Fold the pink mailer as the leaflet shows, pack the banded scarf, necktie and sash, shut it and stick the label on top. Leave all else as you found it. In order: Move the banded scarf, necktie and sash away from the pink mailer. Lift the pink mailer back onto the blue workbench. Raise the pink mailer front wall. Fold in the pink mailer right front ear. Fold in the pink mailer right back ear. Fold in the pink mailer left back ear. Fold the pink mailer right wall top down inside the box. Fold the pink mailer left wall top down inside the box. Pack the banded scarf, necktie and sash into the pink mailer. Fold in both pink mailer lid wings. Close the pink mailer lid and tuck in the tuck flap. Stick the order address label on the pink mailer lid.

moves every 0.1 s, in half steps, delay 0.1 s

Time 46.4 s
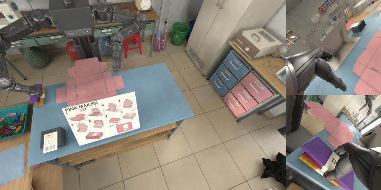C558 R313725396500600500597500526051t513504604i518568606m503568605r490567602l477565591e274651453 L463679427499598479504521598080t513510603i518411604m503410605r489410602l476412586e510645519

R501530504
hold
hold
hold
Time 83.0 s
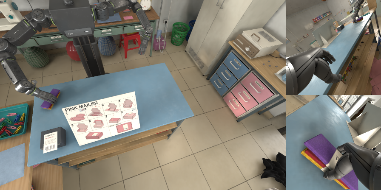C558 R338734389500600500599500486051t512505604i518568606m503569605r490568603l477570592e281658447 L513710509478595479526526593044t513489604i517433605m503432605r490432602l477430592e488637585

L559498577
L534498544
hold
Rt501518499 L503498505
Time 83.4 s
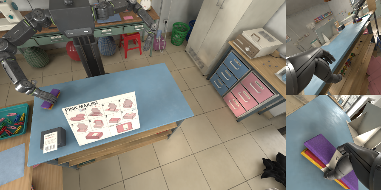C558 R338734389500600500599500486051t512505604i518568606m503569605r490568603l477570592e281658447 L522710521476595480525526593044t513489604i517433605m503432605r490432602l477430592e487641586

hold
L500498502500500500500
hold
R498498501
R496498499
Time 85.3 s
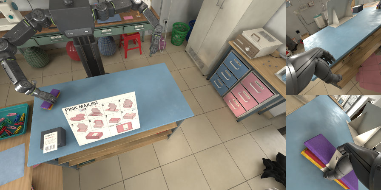C558 R338734389500600500599500486051t513505604i518568606m503569605r490568602l477570592e281658447 L537713511462592506485487598044t513489604i517433605m503432605r490432602l477430592e501633568

Re500500498 L520578468552446521500e546510406
L500594502554454522500e535524418
L482606539554460522500e525534434
Rt502518499m501496500r499497499 L469612566557466520500
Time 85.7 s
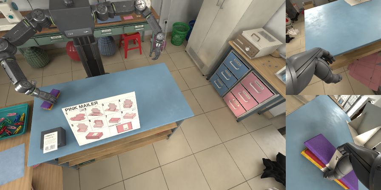C558 R338734389500600500599500486051t513505604i518568606m503569605r490568603l477570592e281657447 L539727509446581521462454580044t513489604i517433605m503432605r490432602l477430592e507636554

L459614591559468521500
L451612607559468519500e505556462
L443608620559466519500e498562475
L436600630558466516500e490570498
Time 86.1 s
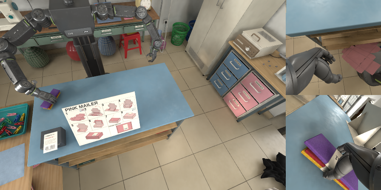C558 R338734389500600500599500486051t514504604i518568606m504568605r489568602l477570592e281657447 L532744524433566533457429555044t513489604i517433605m503432605r490432602l477430592e509643548

L432588642556466514500e484568513
L430576647553466511500e480562522
Rt499518499 L433562644549468508500e480556524
L437546635546470505500e479546526
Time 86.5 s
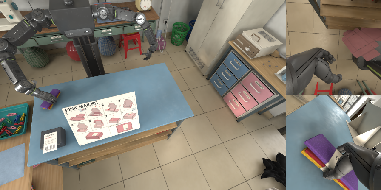C558 R338734389500600500599500486051t514504604i518568606m504568605r489568602l477570592e281658447 L520759547420548536456412520044t513489604i517433605m503432605r490432602l477430592e507654548

L445534622540474504500e479538528
L451522605534478502500e481528526
L460514585526484502500
L472508561520490501500
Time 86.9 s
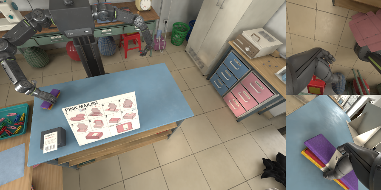C558 R338734389500600500599500486051t513504604i518568606m504568605r489568602l477570592e281658447 L511764568414538533457410492044t513489604i517433605m503432605r490432602l477430592e503661553

L485504535
L492500516
hold
L498498501500500500500
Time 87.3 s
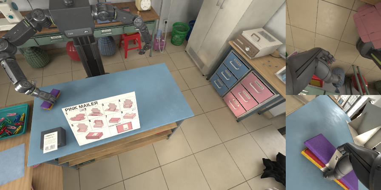C558 R338734389500600500599500486051t513504604i518568606m504568605r489568602l477570592e281658447 L508765574412535533458411484044t513489604i517433605m503432605r490432602l477430592e502663555

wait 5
L498500500
hold
Rt499518499m500496499r501497500
L498498501
hold
hold
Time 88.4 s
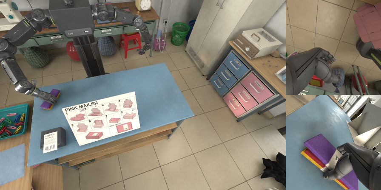C558 R338734389500600500599500486051t513504604i518568606m504568605r490568602l477570592e281658447 L508765573412535533458411484044t513489604i517433605m503432605r490432602l477430592e502663555

L494504499500498500500
L479518484498492500500
L453540466498480501500e483530510
L420564441495466503500e471550516
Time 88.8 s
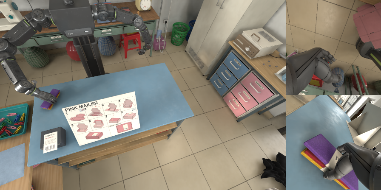C558 R338734389500600500599500486051t513504604i518568606m504568605r490568602l477570592e281658447 L507766573412535531458411484044t513489604i517433605m503432605r490432602l477430592e502663555

L392582421497450503500e457566524
L370590403499436504500e443576529
L357588394500420506500e426582539
L358580392504406507500e410580548
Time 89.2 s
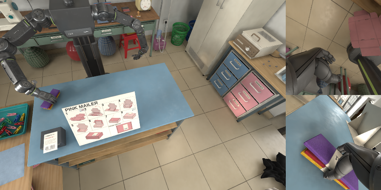C558 R338734389500600500599500486051t513504604i518568606m504568605r490568602l477570592e281658447 L490779560406534507466409475044t513489604i517433605m503432605r490432602l477430592e495673558

L370568403512392509500e395574556
L394554422520382511500e384564562
L421542451526376513500e374550565
L450530485530376512500e370536566
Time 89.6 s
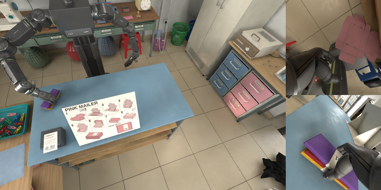C558 R338734389500600500599500486051t513504604i518568606m504568605r490568602l477570592e281658447 L468791541416530454492410456044t513489604i517433605m503432605r490432602l477430592e479687567

L474522520532378512500e370520565
L489514551534386511500e378508558
L499508570532398510500e393498549
L503504577529414507500e410492539
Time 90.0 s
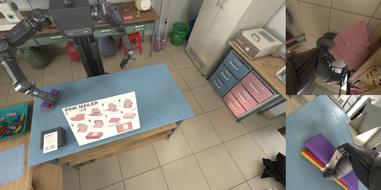C558 R338734389500600500599500486051t513504604i518568606m504568605r490568602l477570592e281658447 L463796540463538416533421449044t513489604i517433605m503432605r490432602l477430592e457691578

L505500569521434505500e431492528
L503498552514458503500e454494517
Rt501519499r500497500 L501500527506478501500
L500500510
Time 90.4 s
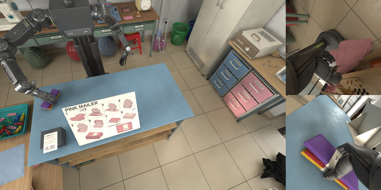C558 R338734389500600500599500486051t513504604i518568606m504568605r490568602l477570592e281658447 L465796551498550414557429458044t513489604i517433605m503432605r490432602l477430592e445690584

hold
hold
R501488502 L512506509498504501500
R501478502 L523512516495508505500
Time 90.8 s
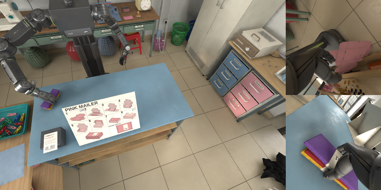C558 R338734389500600500599500486051t513504604i518568606m504568605r490568602l477570592e281658447 L465796553502551414559430459044t513489604i517433605m503432605r490432602l477430592e443690584

R500468502 L532516520492512506500
R501468502 L532516520490512506500
R502476500 L523512514493508504500
hold
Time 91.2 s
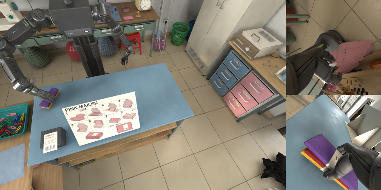C558 R338729389500600500599500486051t513504604i518568606m504568605r490568602l477570592e280656447 L470799556495547412558430459044t513489604i517433605m503432605r490432602l477430592e449694578

hold
hold
hold
R500498502
hold
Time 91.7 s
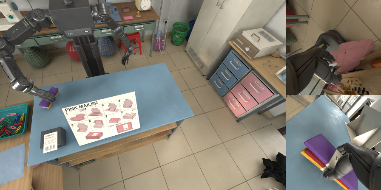C558 R338729389500600500599500486051t513504604i518568606m504568605r490568602l477570592e280655447 L470799556493546411559430459044t513489604i517433605m503432605r490432602l477430592e452696575

L500504500
Re498502501 L500508500e502508500
Re496506501 L500512500e501512502
R500496502e495510503 L502516500e499516504
Re493510502 L501520502e500520502
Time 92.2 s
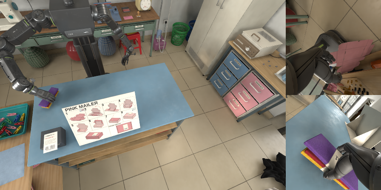C558 R338729389500600501599500486051t513504604i518568606m504568605r490568602l477570592e279656447 L470801556493546411559430459044t513489604i517433605m503432605r490432602l477430592e452697575

Re493512502 L500524502e500524500
Re493516502 L500528502e500528502
Re493518502 L500530500e500530502
Re493520504 L500534502e500534502
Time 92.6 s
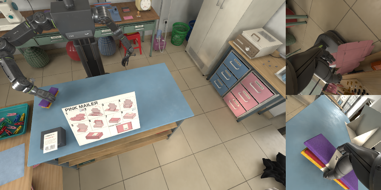C558 R338728389500600500599500486051t513504604i518568606m504568605r490568602l477570592e278658448 L470805556493546411559430459044t513489604i517433605m503432605r490432602l477430592e452701575

Re493522504 L500536502e500536500
Re493526504 L500540502e500540500
Re493528504 L502542500e500544500
Re493530504 L500546500e500546502
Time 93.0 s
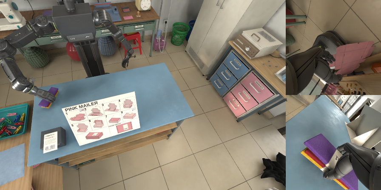C558 R338728389500600500599500486051t513504604i518568606m504568605r490568602l477570592e277663449 L470812556493546411559430459044t513489604i517433605m503432605r490432602l477430592e452709575

Re493532504 L500548500e500548502
Re493534504 L500550500e500550500
Re493534504 L501552502e501552496
Re495534503 L501554502e503554495
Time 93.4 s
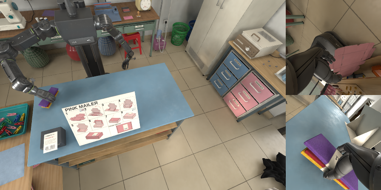C558 R338728389500600500599500486051t513504604i518568606m504568605r490568602l477570592e275667450 L470820556493546411559430459044t513489604i517433605m503432605r490432602l477430592e452715575

Re495536503 L500556502e504556493
Re495536503 L500558500e504556491
Re496538501 L500558500e505558489
Re498538501 L500556500e504556491
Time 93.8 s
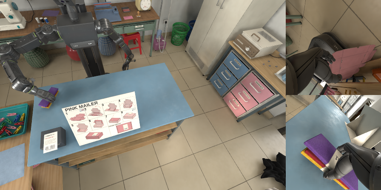C558 R338728389500600500599500486051t513504604i518568606m504568605r490568602l477570592e274673450 L470829556493546411559430459044t513489604i517433605m503432605r490432602l477430592e452725573

Re498538501 L500552500e501552496
R500498500e498536500 L500550500e500550500
Re498536500 L500550500e500550500
Re500538500 L500550502e500550502
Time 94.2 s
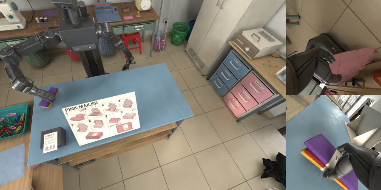C558 R337728389500600500599500486051t513504604i518568606m504568605r490568602l477570592e274681451 L470840556493546411559430459044t513489604i517433605m503432605r490432602l477430592e453736572

Re500540498 L502550500e500550502
Re500540498 L502552500e500552500
Re500540498 L500552500e500552500
Re501540496 L500552502e500552500
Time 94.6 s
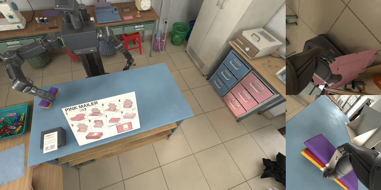C558 R337728389500600500599500487051t513504604i518568606m504568605r490568602l477570592e274686451 L470847556493546411559430459044t513489604i517433605m503432605r490432602l477430592e453743572

Re503540497 L500552502e500552502
Re503542495 L500552502e499552504
Re503542495 L500550500e497550505
Re505540495 L500548500e496548507
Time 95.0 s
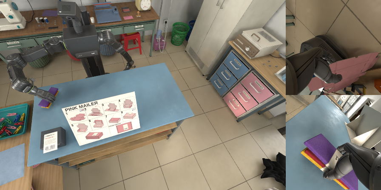C558 R338728389500600500599500487051t513504604i518568606m504568605r490568602l477570592e274693450 L470856556493546411559430459044t513489604i517433605m503432605r490432602l477430592e453752572

Re506540493 L500546500e496546509
Re506540493 L500544502e495544513
Re506538493 L500540500e495540511
Re506532493 L500536500e498538508
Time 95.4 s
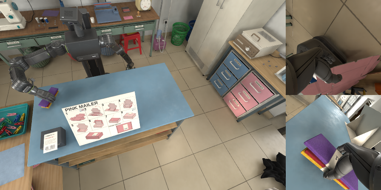C558 R338728389500600500599500487051t513504604i518568606m504568605r490568602l477570592e275700449 L470864556493546411559430459044t513489604i517433605m503432605r490432602l477430592e452760574

R501500502e505526495 L502534500e500534502
Re505522495 L501532502e500532500
Re505520495 L500528500e500528500
Re503516495 L500524500e500524500
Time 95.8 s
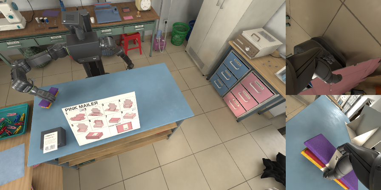C558 R338728389500600500599500487051t513504604i518568606m504568605r490568602l477570592e275705448 L470870556493546411559430459044t513489604i517433605m503432605r490432602l477430592e452766575

L500520500e500520498
L500516500e500516498
L500512500e500512498
L500508500e500508500
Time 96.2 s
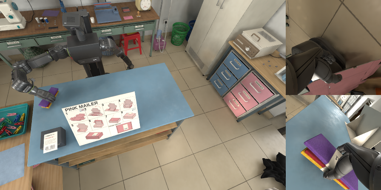C558 R338728389500600501599500487051t513504604i518568606m504568605r490568602l477570592e276708448 L470873556493546411559430459044t513489604i517433605m503432605r490432602l477430592e452770575

hold
L500502502
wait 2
L500502500
hold
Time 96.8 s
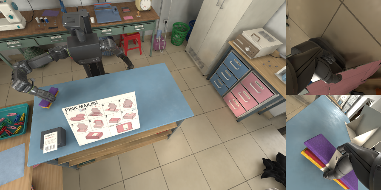C558 R338728389500600500599500487051t513504604i518568606m504568605r490568602l477570592e276708448 L470874556493546411559430459044t513489604i517433605m503432605r490432602l477430592e452771575

L499502498
L492506482
L484512465
L480516450
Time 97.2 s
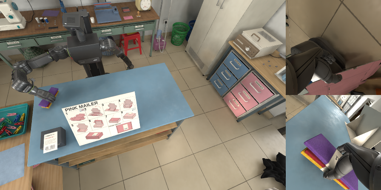C558 R338728389500600500599500487051t513504604i518568606m504568605r490568602l477570592e276708448 L470874555493546411559430459044t513489604i517433605m503432605r490432602l477430592e451771575

L479518445
L481522444
L487524445
L491526444500502500500
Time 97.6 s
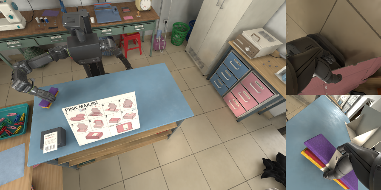C558 R338728389500600500599500487051t513504604i518568606m504568605r490568602l477570592e276708448 L466877547493546411559430459044t513489604i517433605m503432605r490432602l477430592e449773573

L494526449
L497518462
L499510481
hold
